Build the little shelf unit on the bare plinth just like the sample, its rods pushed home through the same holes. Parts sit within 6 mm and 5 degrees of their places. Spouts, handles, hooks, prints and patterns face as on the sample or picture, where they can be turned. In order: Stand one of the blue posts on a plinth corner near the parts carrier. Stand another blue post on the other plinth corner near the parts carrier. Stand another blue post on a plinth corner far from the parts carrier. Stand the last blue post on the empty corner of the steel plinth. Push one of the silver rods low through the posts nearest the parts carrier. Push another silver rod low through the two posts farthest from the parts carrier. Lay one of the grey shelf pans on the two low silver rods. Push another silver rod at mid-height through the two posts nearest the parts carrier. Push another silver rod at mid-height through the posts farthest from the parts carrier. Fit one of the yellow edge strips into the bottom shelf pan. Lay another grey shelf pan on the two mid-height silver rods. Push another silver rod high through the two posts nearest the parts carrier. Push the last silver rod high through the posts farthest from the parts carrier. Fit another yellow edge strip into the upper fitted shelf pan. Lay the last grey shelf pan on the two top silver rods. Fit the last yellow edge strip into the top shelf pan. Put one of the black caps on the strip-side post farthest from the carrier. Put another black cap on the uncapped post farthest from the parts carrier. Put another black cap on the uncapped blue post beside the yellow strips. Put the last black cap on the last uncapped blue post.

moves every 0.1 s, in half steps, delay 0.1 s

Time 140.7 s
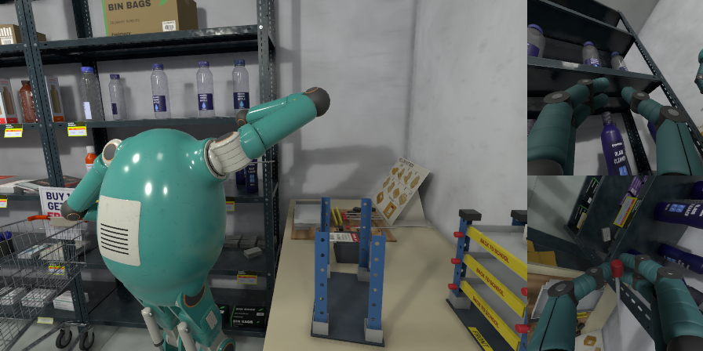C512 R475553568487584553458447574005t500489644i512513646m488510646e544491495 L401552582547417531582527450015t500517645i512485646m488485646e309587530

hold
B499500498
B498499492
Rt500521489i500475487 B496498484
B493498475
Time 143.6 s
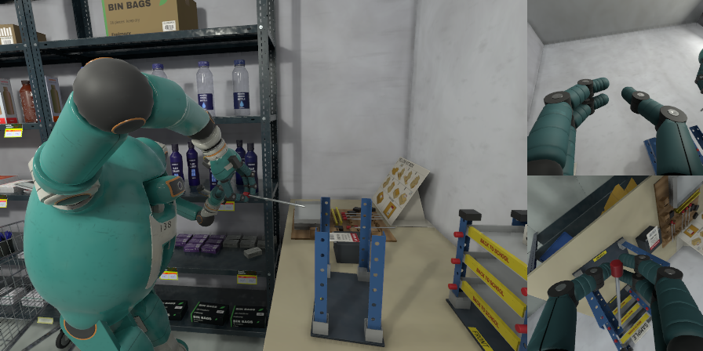C512 R486553440543584534549447570005t500489644i512512646m488510646e448491346 L467552513548417471489527404015t500517645i512485646m488485646e382587574

B498499490
hold
hold
hold
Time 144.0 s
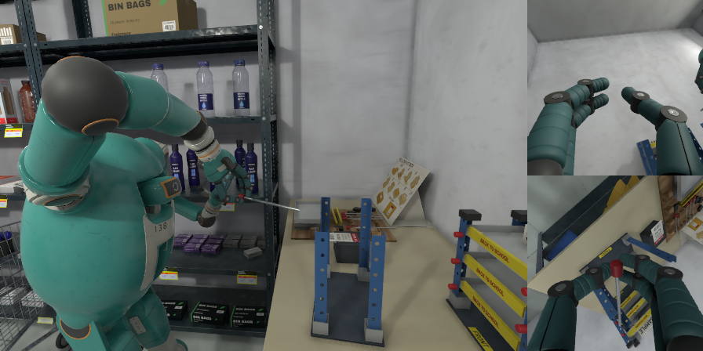C512 R485553437543584533551447568005t500489644i512512646m488510646e446491345 L468552511547417470487527405015t500517645i512485646m488485646e384587574

hold
hold
hold
hold
R500514510500498500500
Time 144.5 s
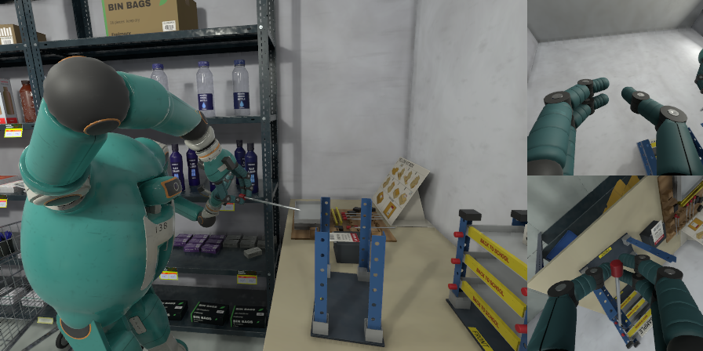C512 R485553437543584533551447568005t500489644i512512646m488510646e446491345 L468552511547417470487527405015t500517645i512485646m488485646e384587574

R503530520500494498500
R505550534500492498500
R505564544502490498500
R507574550502488498500
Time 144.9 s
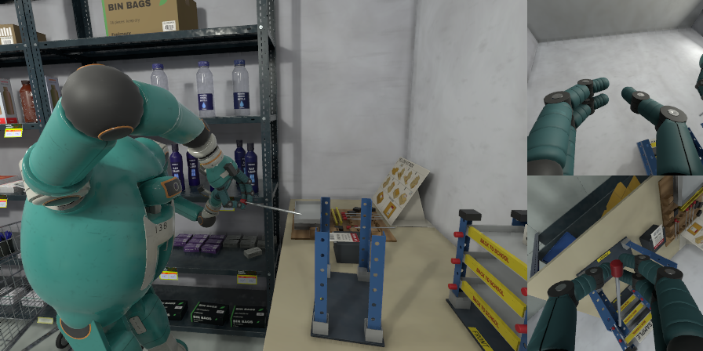C512 R485561443543584535547447570005t500489644i512512646m488510646e454497351 L468552511547417470487527405015t500517645i512485646m488485646e384587574

R507580554502486498500
R507582556502486496500e551556547
R505582556502486496500e545558549 L502500500
R507580554502486498500e539562547 L516496494500500504500
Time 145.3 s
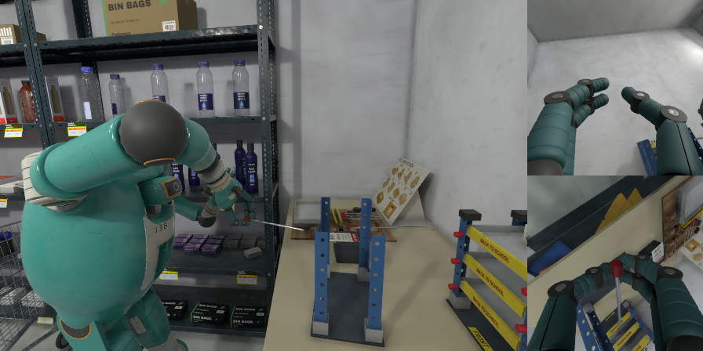C512 R487578455540582540539445574005t500489644i512512646m488510646e465509361 L468552511547417470487527405015t500517645i512485646m488485646e384587574

R507582554502486498500e535568545 L536490485502500510500
R507584554502486498500e531572547 L561482476504502516500
R507580554502486496500e525570547 L585476468507502520500
R507582556502486496500e519570548 L605474461507502526500
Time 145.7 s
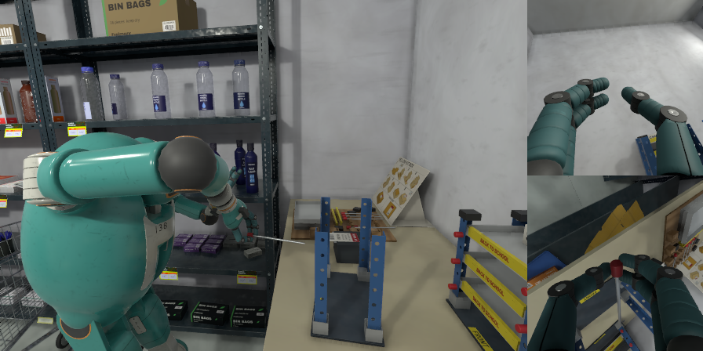C512 R488596467537581545530444577005t500489644i512512646m488510646e471524372 L478550507554422468484528405015t500517645i512485646m488485646e391590572

R507580554502486496500t500521490i500475487m500483492e513566548 L617472457507502530500
R507574550502486498500 L621474453507502534500
R509568544502488498500 L619478453509500536500
R515540524 L597484460507502530500
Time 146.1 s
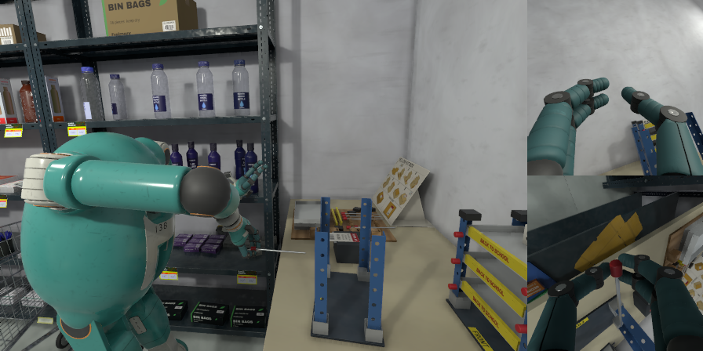C512 R489613479533580550521442579005t500488645i512511645m488509645e473537382 L504544498569437464476528407015t500517645i512485646m488485646e407602557

R516514506502498500500 L575488466505502524500
R518502498t500523488i500478488m500485493 L565490472505502522500e538548333
R514502496 L573494470507500526500e556520345
R508500498 L599496463507498534500e588494346
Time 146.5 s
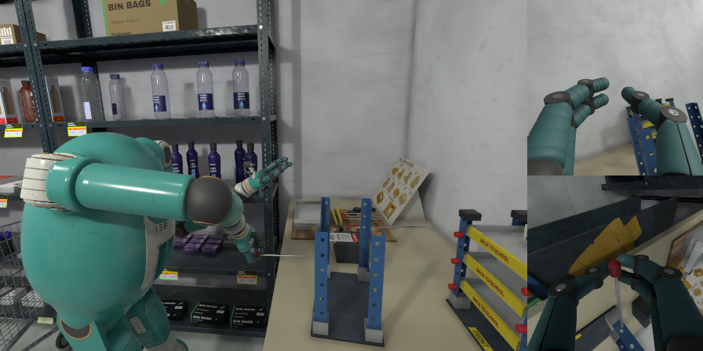C512 R493617481533579551519441579005t500488645i512511645m488509645e473538383 L521542491578452461470527408015t500517645i512485646m488485646e418612525

R504500500 L619496455507498544500e610468355
L625500449509498550500e619444383
L621502449509496552500
L619512451509494558500
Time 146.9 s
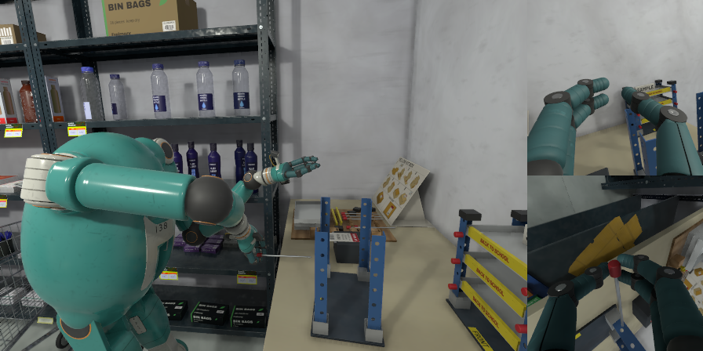C512 R494617481533579551519441579005t500488645i512510645m488509645e473538383 L547542482590481460464521409015t500517645i512484646m488485646e442601500

L613516453510492562500
L599518457512490564500
L581522464512488566500
Rt500524487i500479489m500486493 L561522472514486564500
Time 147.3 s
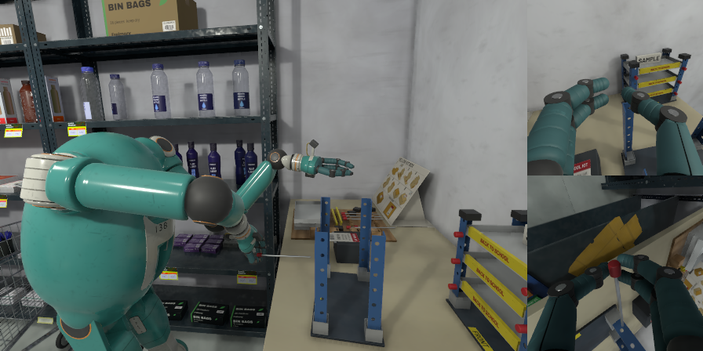C512 R494617481533579551519441579005t500488645i512510645m488509645e473538383 L568547473591519464461510408015t500517645i512484646m488484646e459585491

L543522479514484564500
L526522483514482562500
L508518488513482558500
L496514490511484548500
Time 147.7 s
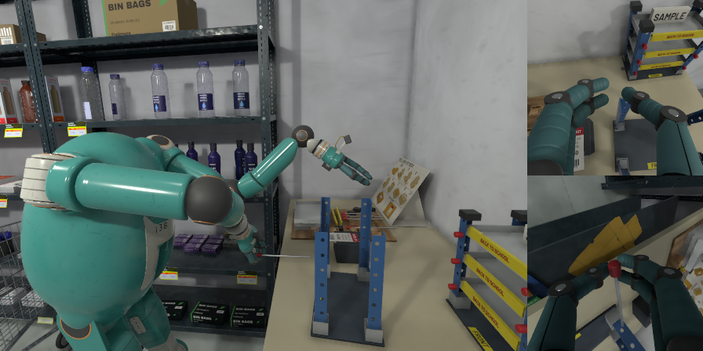C512 R494617481533579551519441579005t500488645i512510645m488509645e473538383 L577554467572566478470501404015t500517645i512484646m488484646e477555487

L492508494509488534500
L494504500504494518500
hold
hold
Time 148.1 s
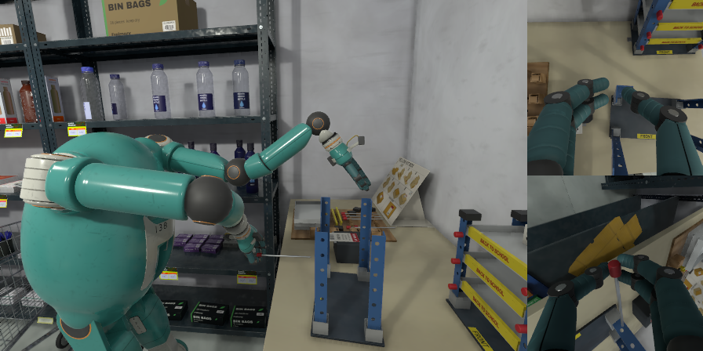C512 R493617481533579551519441579005t500488645i512510645m488509645e473538383 L576556467557581487477500403015t500517645i512484646m488484646e479545487

hold
L502512496
L502526494
L500536494502500500500
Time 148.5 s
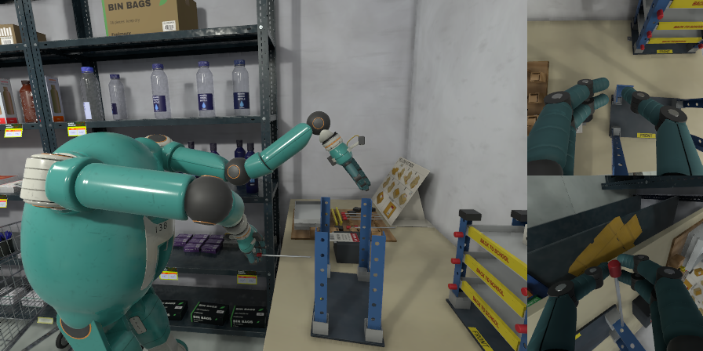C512 R493617481533579551519441579005t500488645i512510645m488509645e473538383 L576557466557581486477500403015t500517645i512484646m488484646e479547487

L500536496
L500538498
L500536500
L500532500
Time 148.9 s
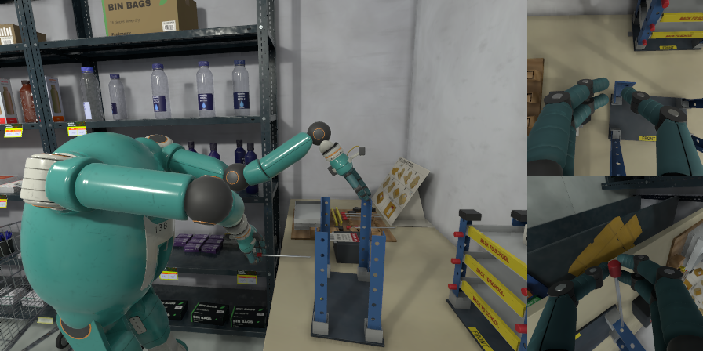C512 R493617481533579551519441579005t500488645i512510645m488509645e473538383 L576565465557581487477500403015t500517645i512484646m488484646e477552486

Rt500525486i500480490 L500524500
L500514500
hold
hold
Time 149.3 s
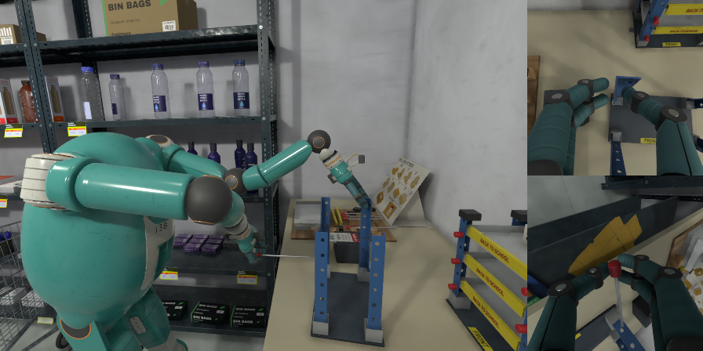C512 R494617481533579551519441579005t500488645i512511645m488509645e473538383 L576570466557581487477500403015t500517645i512484646m488484646e477554486

hold
Lt500496500i500504500m500504500
hold
Lt500495500i500504500m500504500
Lt500495500i500505500m500505500
Lt500496500
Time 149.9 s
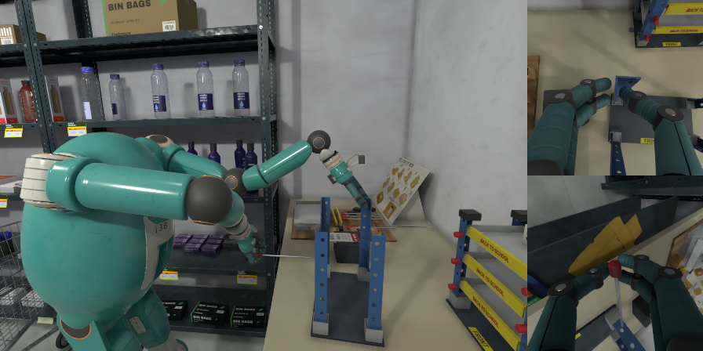C512 R494617481533579551519441579005t500488645i512511645m488509645e473538383 L576570465557581487477500403007t500513645i512488646m488488646e477554486

Lt500496500i500505500m500505500
Lt500496500i500505500m500505500
Lt500496500i500505500m500505500
Lt500491496i500506497m500506497
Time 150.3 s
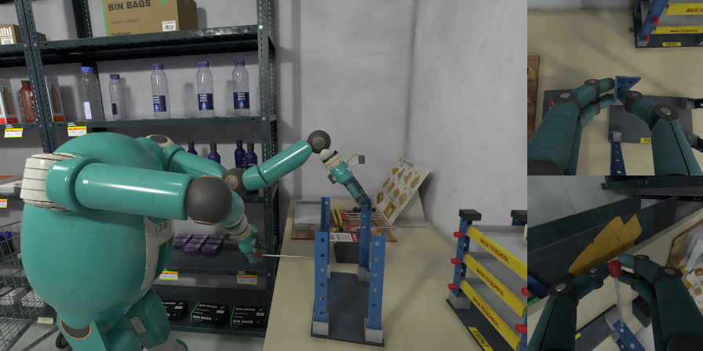C512 R493617481533579551519441579005t500488645i512511645m488509645e473538383 L576570465557581487477500403000t500509646i512493647m488492647e477554486

Lt500482489i500513492m500513492
Lt500475483i500519488m500519488
Lt500476485i500518490m500519490
Li500519490
Lm500519490
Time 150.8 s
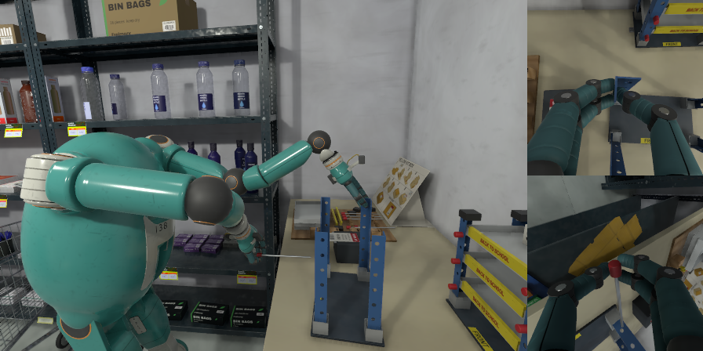C512 R494617481533579551519441579005t500488645i512511645m488509645e473538383 L576570466557581487477500403000t500506644i512494645m488494646e477554486

hold
hold
L500496500
hold
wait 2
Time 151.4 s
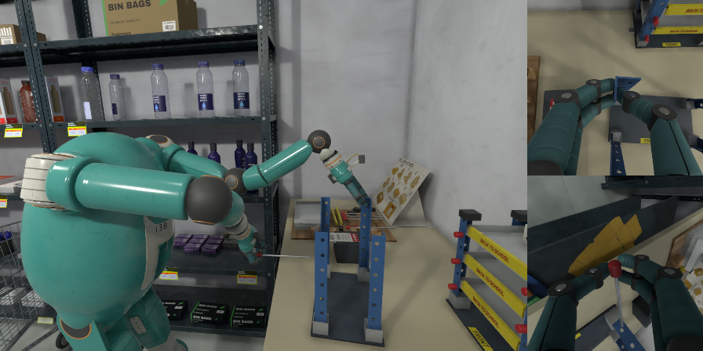C512 R494617481533579551519441579005t500488645i512511645m488509645e473538383 L576569465557581487477500403000t500506644i512494645m488494646e477554486

L490504502
L482506504
Rt500525485i500480491m500486494 L484514502
L490520502
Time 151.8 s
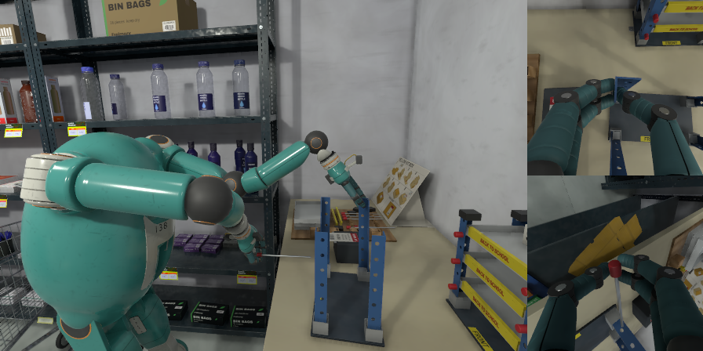C512 R494617481533579551519441579004t500488645i512511645m488509645e473538383 L574570466558580487477500403000t500506644i512494645m488494646e475557486

L492520502
hold
Rt500513493i500488495m500486493
hold
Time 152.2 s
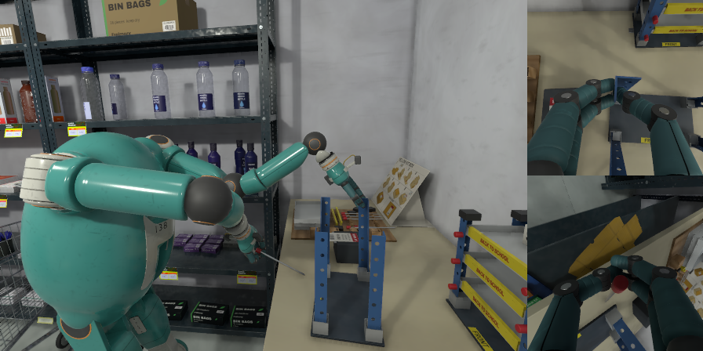C512 R493617481533579551519441579000t500500639i512503642m488503644e473538383 L574570466559580487477501403000t500506644i512494645m488494646e475558486

Rt500491507i500504504m500502503
Rt500493506i500502504m500502503
Rt500495505i500501503
Rt500499501i500499500m500498500
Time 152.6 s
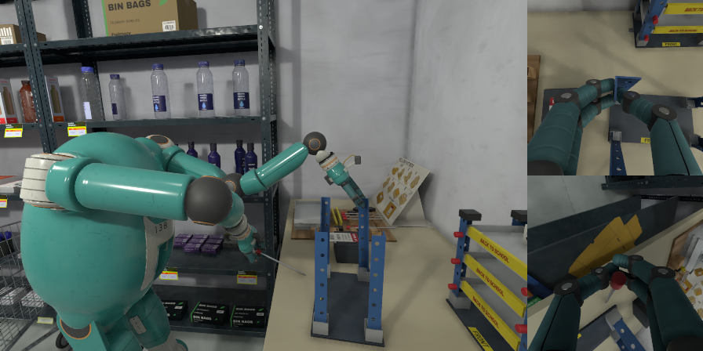C512 R493617481533579551519441579000t500494644i512506647m488505646e473538383 L574570466559580487477501403000t500506644i512494645m488494646e475558486

Rt500512494i500490495m500489495 L492520502
Rt500521487i500483490m500481490
Rt500521487i500483491
Rt500518490i500486493m500485492
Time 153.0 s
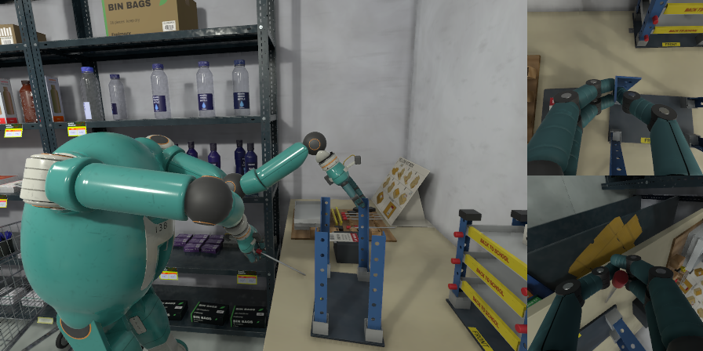C512 R493617481533579551519441579000t500498643i512502644m488501645e473538383 L574570466559580487477501403000t500506644i512494645m488494646e475558486

R500498496500496498500t500515491i500488494m500487493
R500498488500488500500t500509496i500493497m500491496
R499500478500484500500t500507497i500494498m500493497
R499498472500480500500
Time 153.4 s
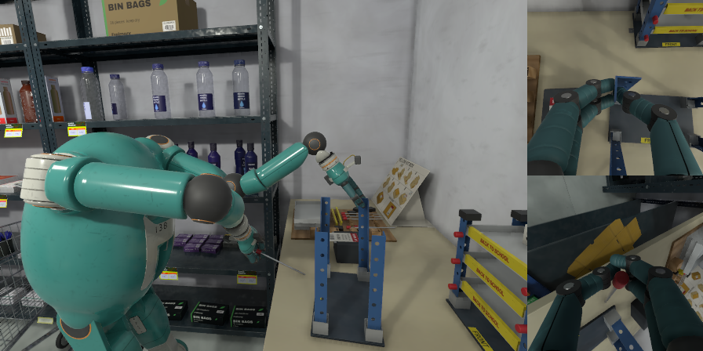C512 R493617478529579554513441580000t500497644i512502645m488502646e473536380 L574570466559580487477501403000t500506644i512494645m488494646e475558486

R497498470498476500500
R501498470494474498500
R501500470490474498500m500493497
R501498472488474498500e503416540
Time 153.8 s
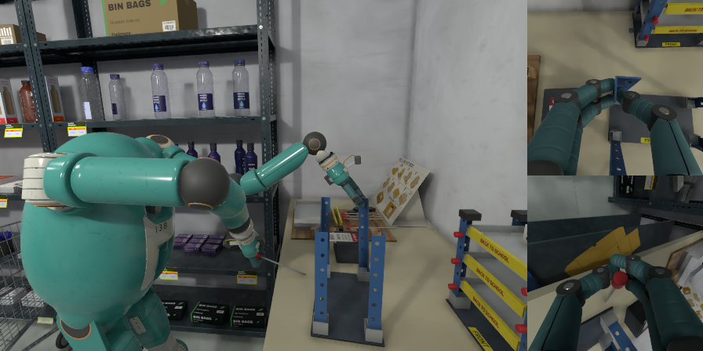C512 R493617471520581555497444583000t500497644i512502646m488502646e473525379 L574570466559580487477501403000t500506644i512494645m488494646e475558486

R501498474488472498500e502402564
R503500474486472498500t500508496e493392602
R507500474486474496500e479394639
R513494474486474494500t500509496m500492496e470414641
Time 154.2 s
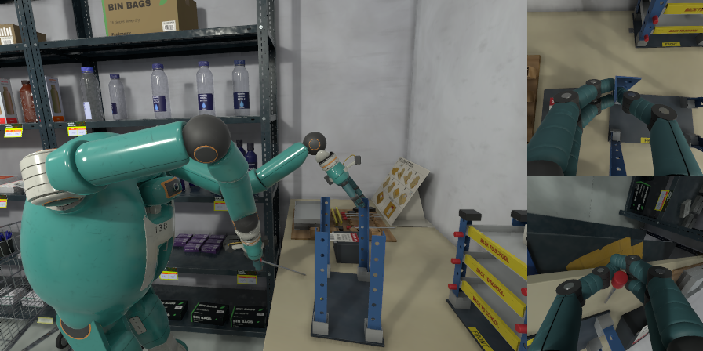C512 R494618465511586550479453585000t500497644i512502646m488502646e471504399 L574570466559580487478501403000t500506644i512494645m488494646e475558486

R509498470486472496500t500508496m500493496
R507500470486472496500t500507496i500494497m500493497e487482544
R507502470486472494500t500507497m500494497e498496506
R509504472486472494500e502502492
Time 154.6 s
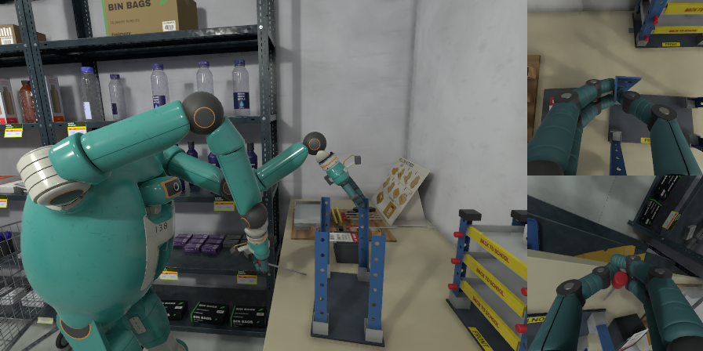C512 R496618458504590543459463583000t500497644i512503646m488502646e468498412 L574570466559580487477501403000t500506644i512494645m488494646e475558486

R511504474488472494500t500508496m500493497e502504490
R511504474488472494500t500507497m500494498e502504492
R511504474486472494500t500506497i500495498e504504494
R513504474486472494500m500495497e504506494
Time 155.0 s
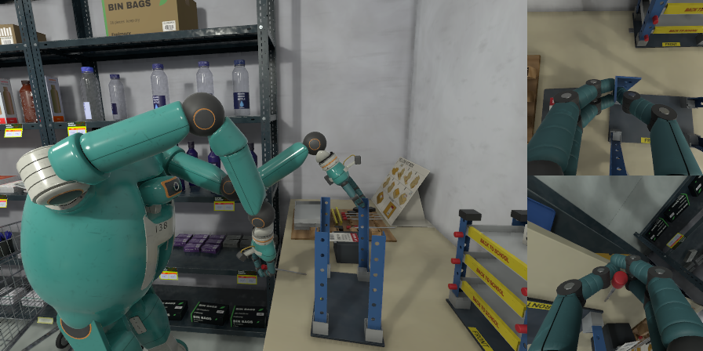C512 R498619452500594534441472576000t500497644i512503646m488502646e468499410 L574570466559580487477501403000t500506644i512494645m488494646e475558486

R515506476488472492500t500505498m500496498e504506494
R517504476490472492500i500496498e502506496
R513508476490472494500i500495498m500495498e504508498
R517504478488472492500e502506498
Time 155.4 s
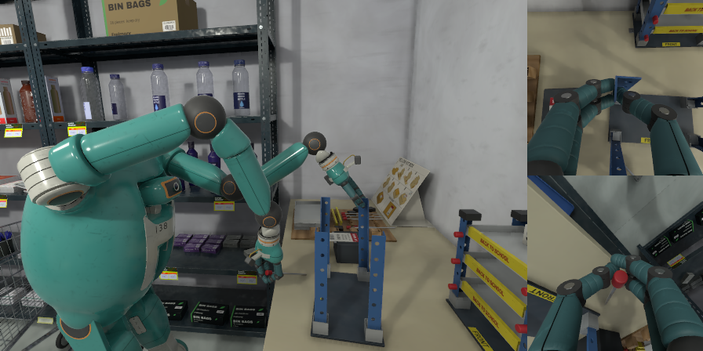C512 R502620447499596526425482564000t500497644i512503646m488503646e469500409 L574570466559580487477501403000t500506644i512494645m488494646e475558486

R515506480488472492500e504510496
R519504480490474492500i500496498m500496498
R517510480490474492500
R517510480490474492500i500495498m500495498e504512498
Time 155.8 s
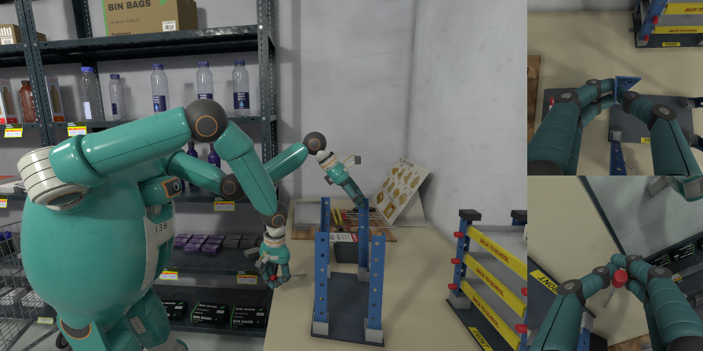C512 R506621442500598518413491548000t500497644i512503646m488503646e470502408 L574570466559580487477501403000t500506644i512494645m488494646e475558486

R520510482490474492500e506512494
R520510482492476492500t500506497m500495497e504514496
R518514484492476492500e504516498
R520514486492478492500
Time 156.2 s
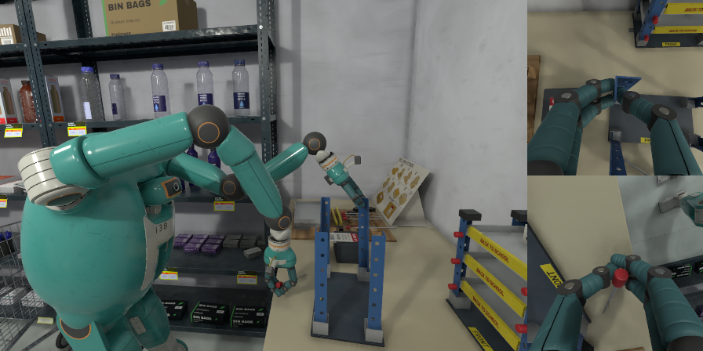C512 R511623438503599512405499531000t500497644i512503646m488503646e471505407 L574570466559580487477501403000t500506644i512494645m488494646e475558486

R512522488494482494500t500507496i500493497m500493497
R510516488496486494500t500509496
R508510492498490496500t500509495i500492496m500492496
R504506498
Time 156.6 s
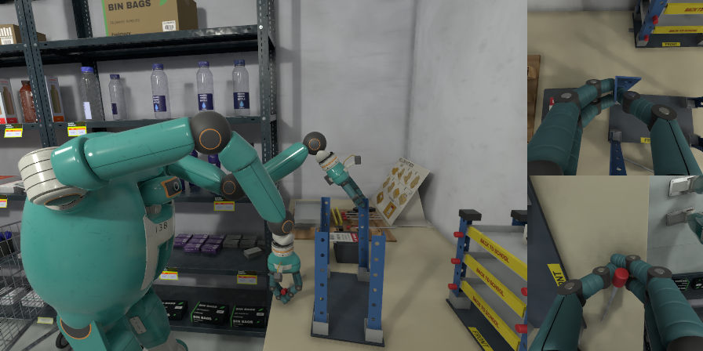C512 R513627435505599509402503520000t500498644i512503646m488503646e472508407 L574570466559580487477501403000t500506644i512494645m488494646e475558486

Rt500514492i500488494m500487494
Rt500509495i500492496m500490496
hold
Rt500505498i500496498m500495498
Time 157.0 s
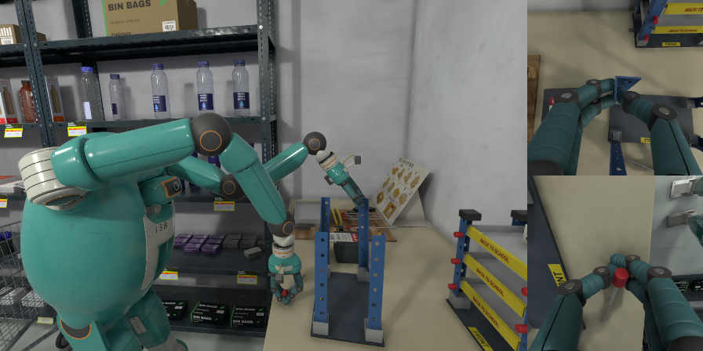C512 R513628435506599509402504520000t500498644i512502646m488502646e472509407 L574570466559580487477501403000t500506644i512494645m488494646e475558486

Rt500501500i500499500m500500499
Rt500499500i500501500m500502500
Rt500498500i500503500m500503500
Rt500496499i500504499m500503499
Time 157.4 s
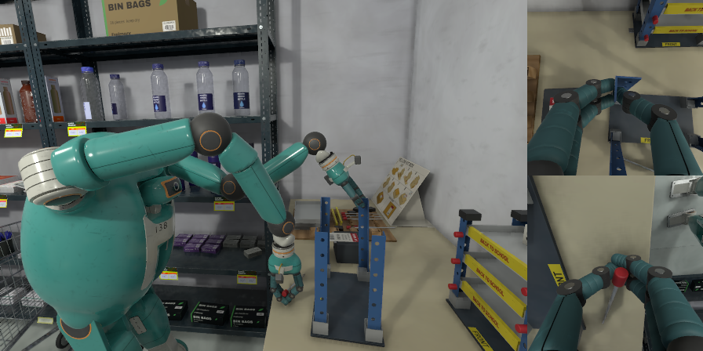C512 R513628435506599509402504520000t500496644i512504646m488504646e472509407 L574570466559580487477501403000t500506644i512494645m488494646e475558486

Rt500492500i500508500m500507500
Rt500487501i500513500m500513500
Rt500488502i500511501
hold
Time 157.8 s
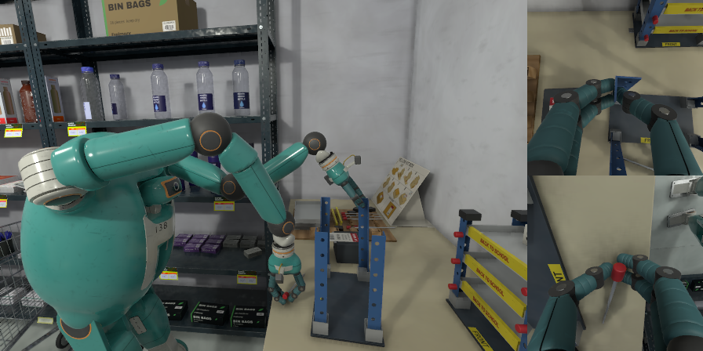C512 R513628435506599509402504520012t500485645i512515646m488514646e472509407 L574570466559580487477501403000t500506644i512494645m488494646e475558486

hold
Rt500498500
Ri500501500
hold
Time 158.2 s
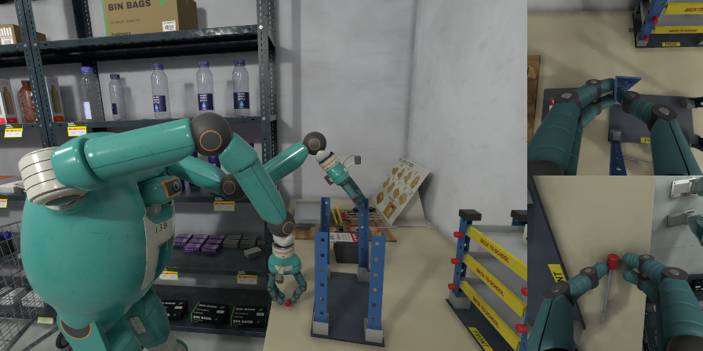C512 R513628435506599509402504520019t500481645i512517647m488517646e472509407 L574570466559580487477501403000t500506644i512494645m488494646e475558486

hold
hold
R502502494502496508500e507516468
R506504488506490514500
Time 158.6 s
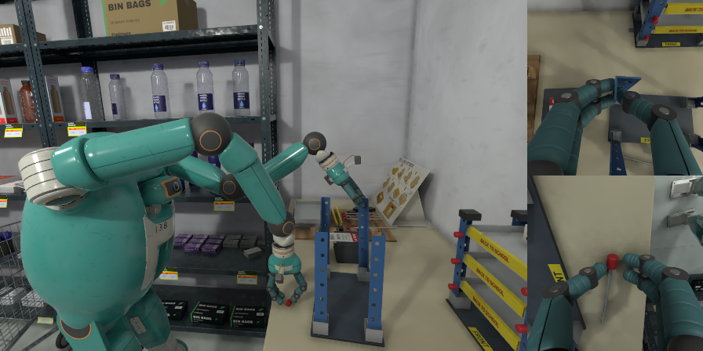C512 R513628435503599510402501518019t500481645i512518647m488517646e472510405 L574570466559580487477501403000t500506644i512494645m488494646e475558486

R506508488506490514500e511538446
R504508494506492510500
R502506498
R500502500500498502500
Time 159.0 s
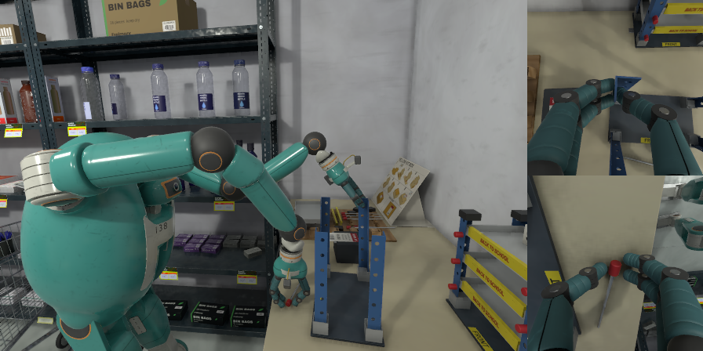C512 R514629433495599514401493513019t500482645i512518647m488517646e474516397 L574570466559580487477501403000t500506644i512494645m488494646e475558486

hold
hold
Rt500503500i500496500m500497500
Rt500504500i500495500m500496500
hold
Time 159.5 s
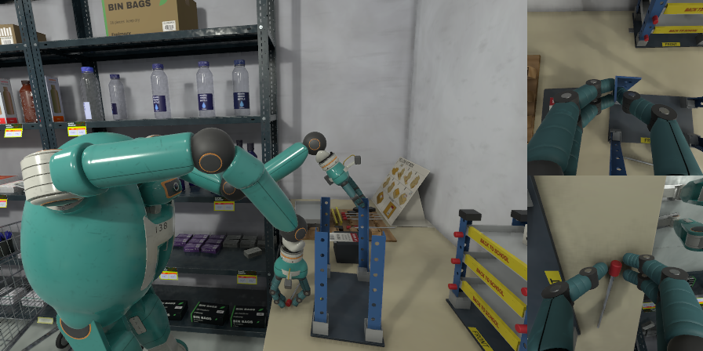C512 R514629433495599514401493512015t500483645i512516647m488516646e474516397 L574570466559580487477501403000t500506644i512494645m488494646e475558486

Rt500504500i500495500m500496500
Rt500504500i500496500m500496500
Rt500501500i500498500m500499500
Rt500510496i500492497m500492497
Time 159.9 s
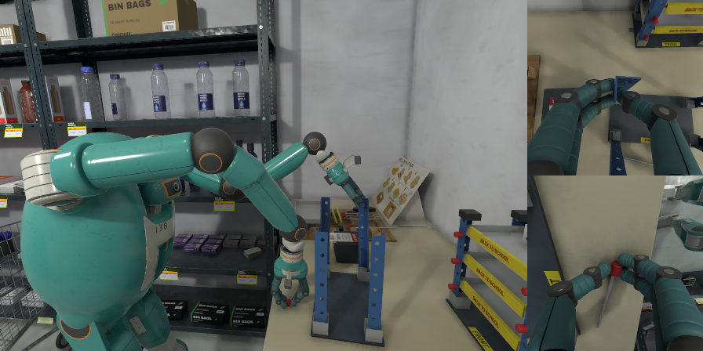C512 R514629433495599514401493512008t500487645i512511647m488513647e474516397 L574570466559580487477501403000t500506644i512494645m488494646e475558486

Rt500518490i500486493m500485493
R500502500t500519490i500486493m500484493
Rt500514493i500492496
Rt500508497i500497500m500487495
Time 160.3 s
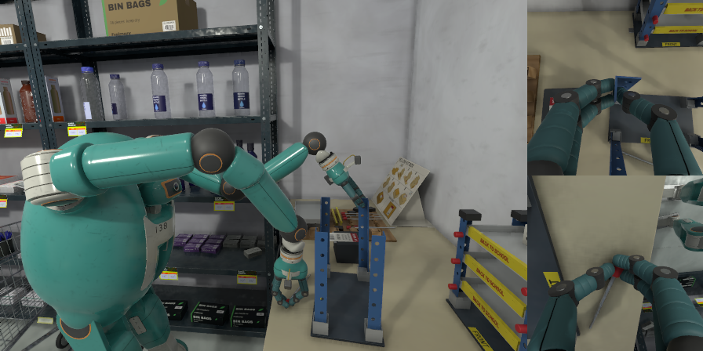C512 R514629433495599514401493512001t500491643i512505644m488513646e474517397 L574570466559580487477501403000t500506644i512494645m488494646e475558486

Ri500498500
hold
R500498500t500510496i500497499
R500490500t500507497i500499499m500488495
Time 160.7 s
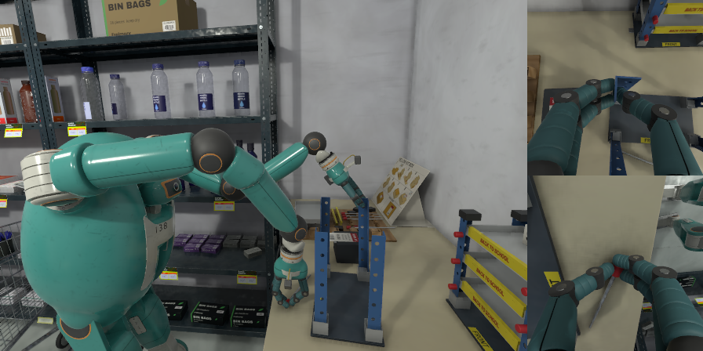C512 R514629433495599514401493512001t500490644i512505645m488512646e474516397 L574570466559580487477501403000t500506644i512494645m488494646e475558486

R500478500e498486486
R500466502t500506498i500499500m500489496e495480478
R500462500i500500501e495478478
R500466500e496480482
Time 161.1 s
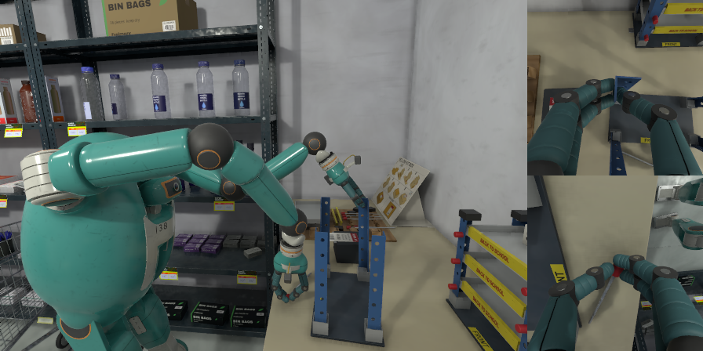C512 R514624433495599514401493512002t500490644i512506644m488512646e474514394 L574570466559580487477501403000t500506644i512494645m488494646e475558486

R498474500e496486486
R500486502t500506498m500490496
Rt500505498i500501500m500491496
R498502502m500491497
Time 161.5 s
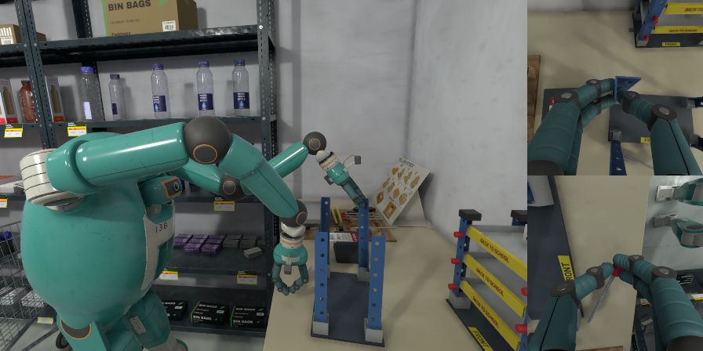C512 R514619433495599514401493512002t500490645i512506645m488512646e473511392 L574570466559580487477501403000t500506644i512494645m488494646e475558486

Rt500504499i500502501m500493498
R500502500t500503499m500493497
R500516500t500497502i500503502m500502502
R498532500i500503501m500504502e506532490
